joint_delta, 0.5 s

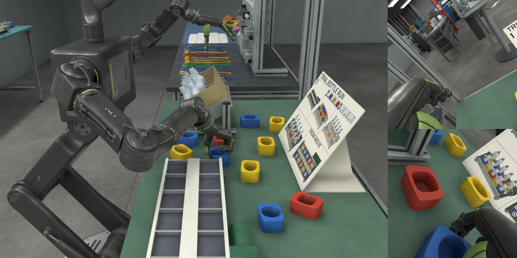R joints 64 32 -80 113 -134 65 -140, 437 -2 32, -1 0 -100, 73 68 0, 57, tips 15 10 125, 24 82 126, 6 82 126, -10 40 66, -21 39 60. L joints 107 95 -66 133 71 -88 52, 375 414 337, 30 10 -95, -89 -32 -31, 96, tips 15 12 123, 21 -106 124, 4 -106 125, -13 -107 122, -28 -104 102. Torso joints 355. Base. Camera 635 -1221 654, -21 90 -39, 98 22 -2

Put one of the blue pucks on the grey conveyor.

R504500502503505504501483t502522497i499489499m500489498r500500497l501500497
